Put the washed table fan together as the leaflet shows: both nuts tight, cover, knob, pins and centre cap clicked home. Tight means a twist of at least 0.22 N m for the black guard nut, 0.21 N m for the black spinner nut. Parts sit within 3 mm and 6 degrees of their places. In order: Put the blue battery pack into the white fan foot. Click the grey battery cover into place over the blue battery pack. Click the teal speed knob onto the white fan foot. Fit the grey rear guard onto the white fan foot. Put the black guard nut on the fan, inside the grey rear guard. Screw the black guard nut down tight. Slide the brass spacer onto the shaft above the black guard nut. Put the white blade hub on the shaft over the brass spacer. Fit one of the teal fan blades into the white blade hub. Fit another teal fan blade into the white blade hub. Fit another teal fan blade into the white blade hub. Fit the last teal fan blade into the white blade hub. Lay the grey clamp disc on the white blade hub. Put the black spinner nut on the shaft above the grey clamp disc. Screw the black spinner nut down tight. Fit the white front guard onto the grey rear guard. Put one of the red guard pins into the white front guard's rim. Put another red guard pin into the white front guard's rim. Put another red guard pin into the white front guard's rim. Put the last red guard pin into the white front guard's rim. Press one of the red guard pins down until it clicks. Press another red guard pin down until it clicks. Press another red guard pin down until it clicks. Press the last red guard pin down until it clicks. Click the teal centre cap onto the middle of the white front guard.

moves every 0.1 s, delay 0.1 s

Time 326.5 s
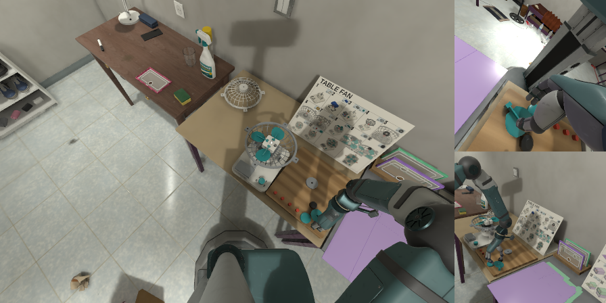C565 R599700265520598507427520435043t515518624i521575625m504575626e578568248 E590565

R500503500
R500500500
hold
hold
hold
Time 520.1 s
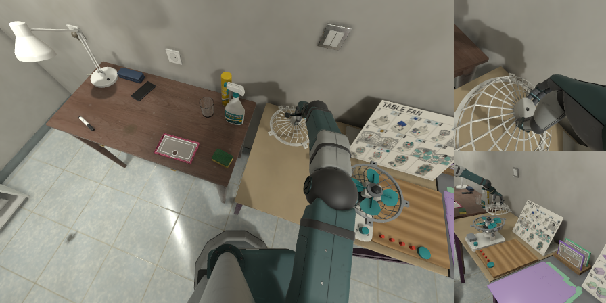C565 R585680377501600500528500596040t516518624i521574625m503573625e555596271 E590565

R531463483500505500500
R531463482500505500500
R531463481500505500500
R531463480499505500500t501531491m502490497
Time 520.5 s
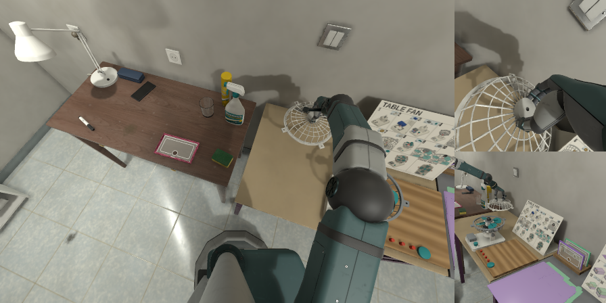C565 R598665370501600500536499593040t516518624i521574625m503573625e560582266 E590565

R529463480499505500500
R529462480500505500500
R528464480500505500500
R525467481500505500500
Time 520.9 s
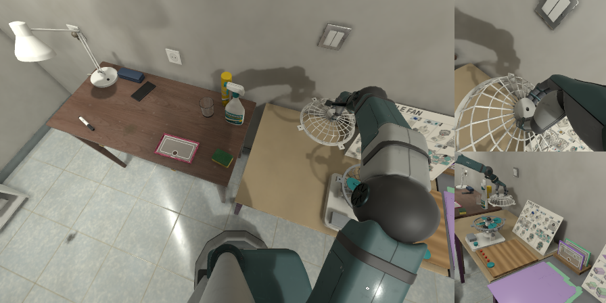C565 R609651363501600500542499591040t515518624i521574625m504573625e563571259 E590565

R519476485
R512484491499502500500
R506493495
hold
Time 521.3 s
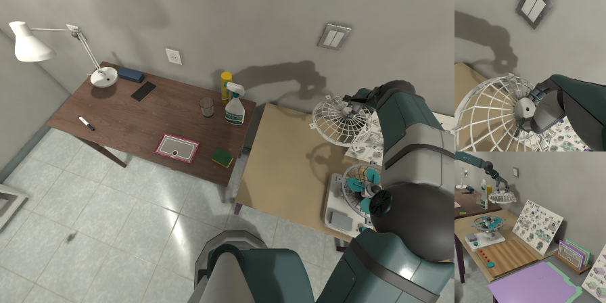C565 R617640356501600500547500588040t515518624i521574625m504573625e565565254 E590565

hold
hold
B500500496
B500500483
B500500465
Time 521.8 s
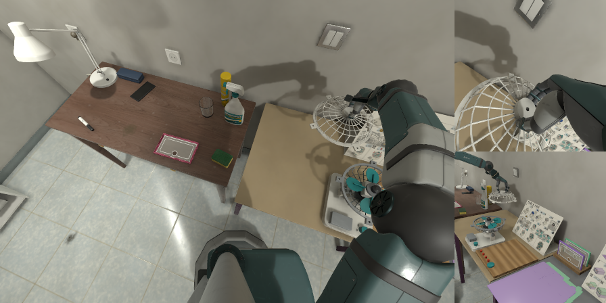C565 R617640356501600499547500588040t515518624i521574625m504573625e565565254 E590565

R502499499 B500500449
R502499499 B500500439
R501500499 B500500435
B500500437
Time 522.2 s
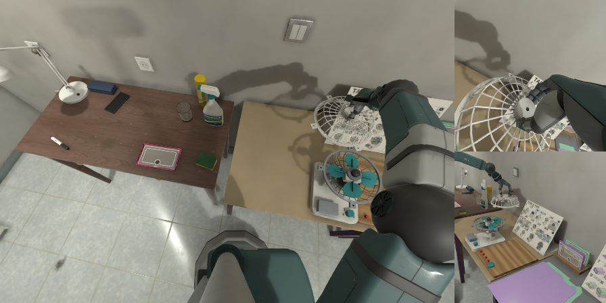C565 R618640356501600499547500588040t515518624i521574625m504573625e564565255 E590565

B500500447
B500500461
R499499500 B500500479
R498499501 B495500494
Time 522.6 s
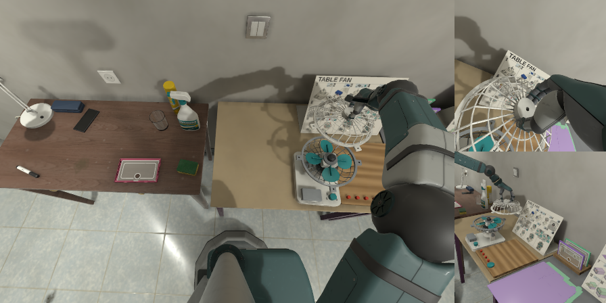C565 R618640356501600499547500588040t515518624i521574625m504573625e565565255 E590565

R498499501 B484500501
B469500502
B456500501
B446500501
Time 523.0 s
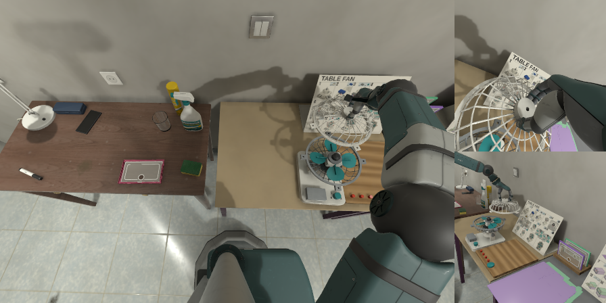C565 R617640356501600499547500588040t515518624i521574625m504573625e567565254 E590565

B442500501
B444500501
B452500501
B463500501
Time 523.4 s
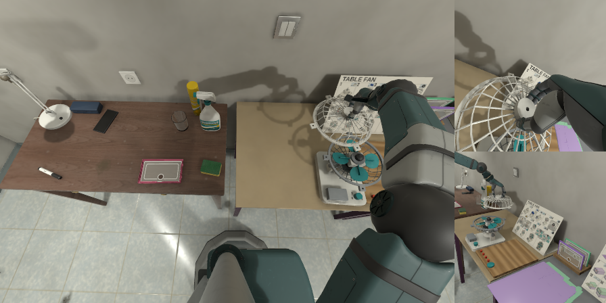C565 R618640356501600499547500588040t515518624i521574625m504573625e569565254 E590565

B477500500
hold
hold
hold
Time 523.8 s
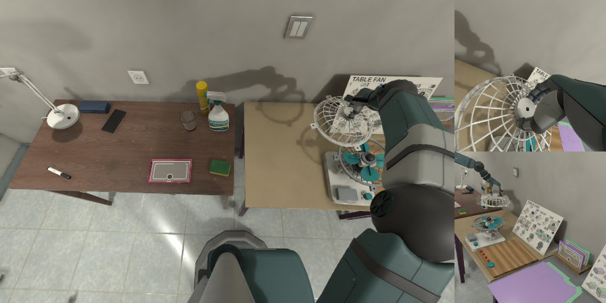C565 R618640356501600499547500588040t515518624i521574625m504573625e566565254 E590565

Rt503531491m500489496
hold
hold
hold
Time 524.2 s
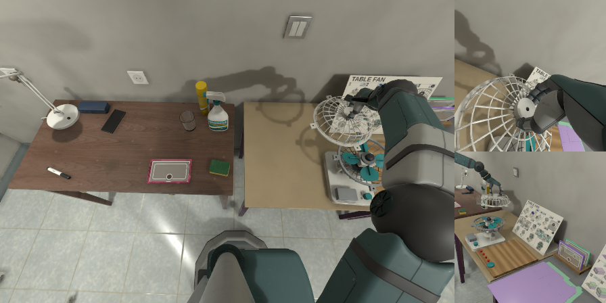C565 R618640356501600499547500588040t515518624i521574625m503573625e566565254 E590565

R503501497500501500500
R508504493
R516508486500503500500
R522512480500505500500
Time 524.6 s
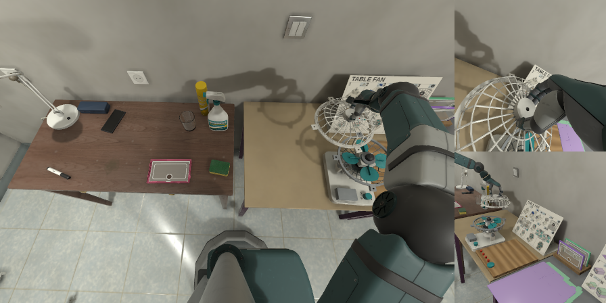C565 R620641354501600499548500588040t515518624i521574625m503573625e566565254 E590565

R527515475500506500500
R529517472500506500500
R530518471500506500500
R529518470500506500500
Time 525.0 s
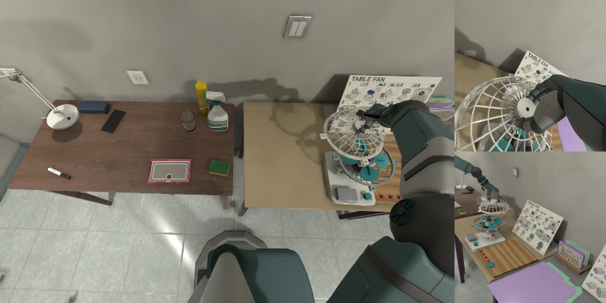C565 R631648344501600499555500583040t515518624i521574625m503573625e570564250 E590565

R528518469500506500500
R528517469500506500500
R526516470500506500500
R522514472500505500500
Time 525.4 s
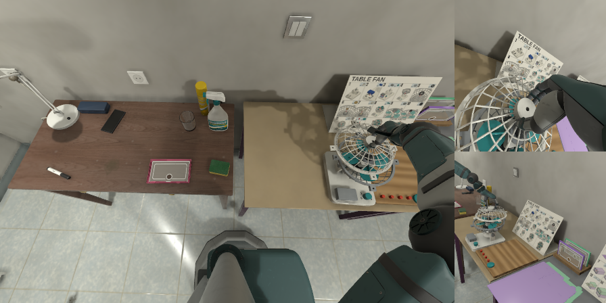C565 R643656331501600499563500578040t515518624i521574625m503573625e576564246 E590565

R515510480500504499500
R510506487
R505503493500501500500
hold
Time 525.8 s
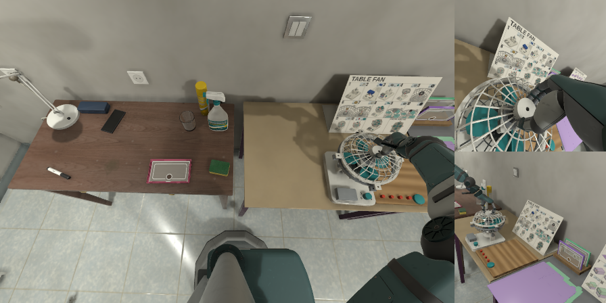C565 R648660324501600500566499575040t515518624i521574625m503573625e579564243 E590565

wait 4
R500499500
hold
R500499500
hold
hold
hold
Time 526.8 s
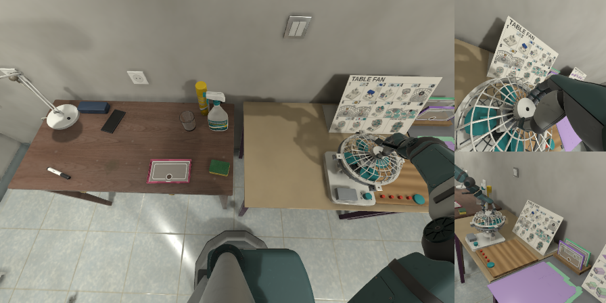C565 R649660324501600500567499575040t515518624i521574625m503573625e579564243 E590565

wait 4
R499503500
R498507500501501501500t501531491m501490497
R498509500
R499508500
hold
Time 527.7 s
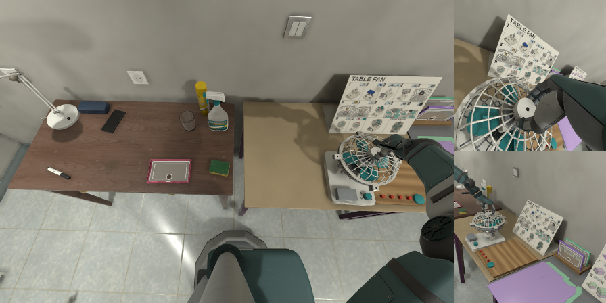C565 R648662324501600500567499574040t515518624i521574625m503573625e579565244 E590565

R500501500
hold
R501500499500500500500
hold
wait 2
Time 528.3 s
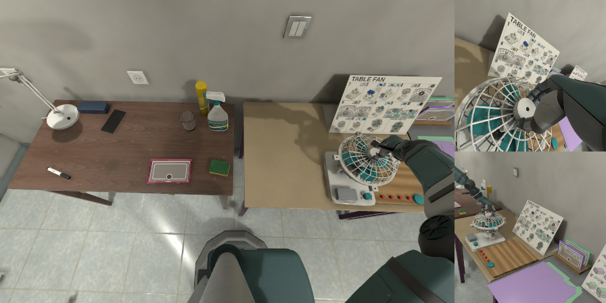C565 R648663324501600500567499574040t514518624i521574625m504573625e580566244 E590565

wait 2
Rt501516497i500489498m501495499
Rt499500500i500499500m500499500
Rt500498500i500502500m500502500
Rt500496500i500504500m500504500
Rt500491500i500510500m500511500
Rt501490500i500511500m500513500
Rt501494500i500507500
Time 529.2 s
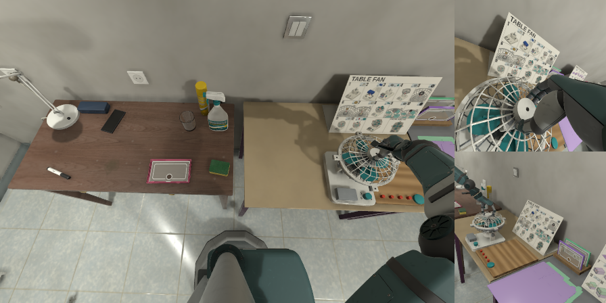C565 R648663324501600500567499574050t514513624i521579626m504578625e580566244 E590565

R500500500t501499500m501503500
R500497500t500501500m501499500
R500491500
R500486500
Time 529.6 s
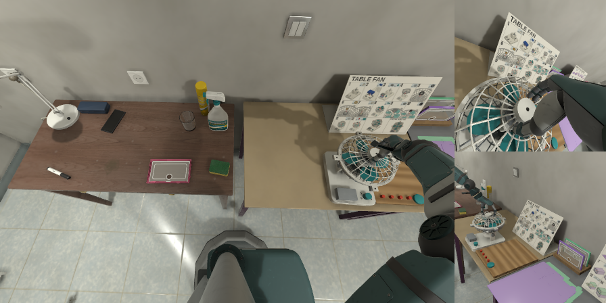C565 R648663324501600500567499574064t515508624i521586626m504587625e580566244 E590565

R500485499
R500489499
R500494500
hold
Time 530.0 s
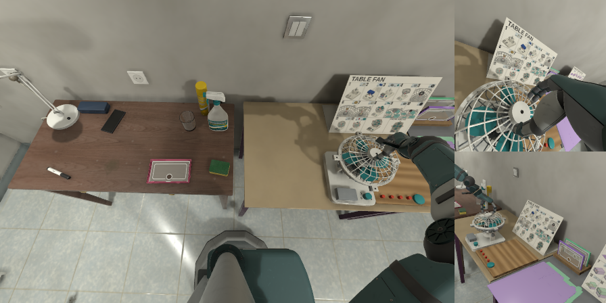C565 R648658324501600500567499574063t515508624i521586626m504586625e579563243 E590565

hold
hold
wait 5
R499506500
R499513500500499499500
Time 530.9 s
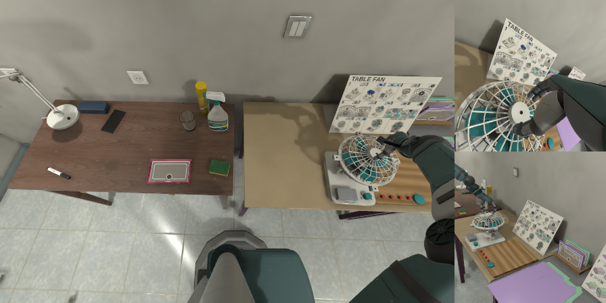C565 R648657324501600500567499574063t515508624i521586626m504586625e579563243 E590565

R499515500
R499513500
R499508499
hold
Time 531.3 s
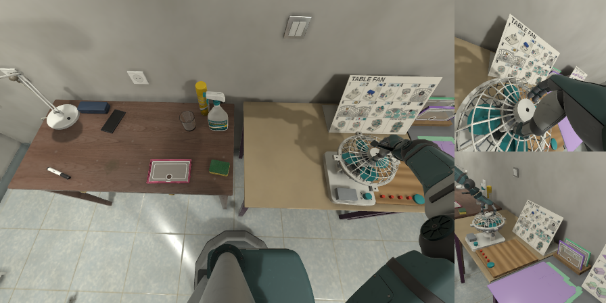C565 R648663324501600500567499575063t515508624i521586626m504586625e579565244 E590565

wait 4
R500499501
hold
hold
hold
